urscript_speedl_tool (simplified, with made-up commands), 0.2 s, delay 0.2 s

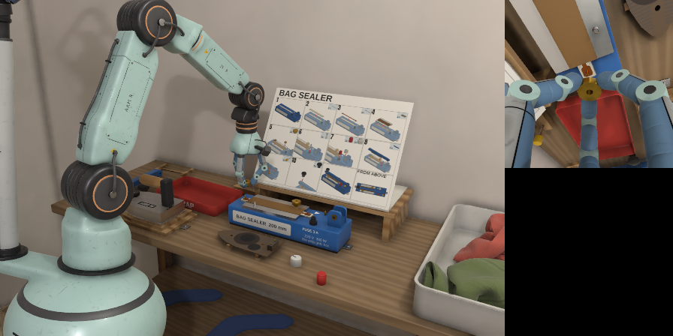R -19 536 1322, -1 100 0, -99 0 -12, 20, tips 0 -17 146, 16 9 146, -17 10 146. Base. Camera 665, 0 35 94, 100 1 0

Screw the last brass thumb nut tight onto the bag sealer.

speedl(in_tool([0.047, -0.005, 0.015, 0.02, 0.01, -0.16]), a=5)
rq_move(246)
set_thumb([0.000, -0.009, 0.006])
set_index([0.010, 0.006, 0.004])
set_middle([-0.015, 0.008, 0.011])
set_base([0.000, 0.000, 0.00])
